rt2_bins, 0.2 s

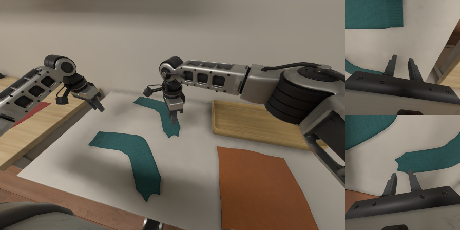R 455 100 101, 0 0 -100, 87 50 0, 31. L 442 456 100, 17 -3 -99, 15 99 -1, 31. Base. Camera 120 19 449, 70 17 -69, 23 -97 0

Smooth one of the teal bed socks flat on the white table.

0 129 129 124 128 128 122 184 163 117 125 128 117 126 183 128 128 128
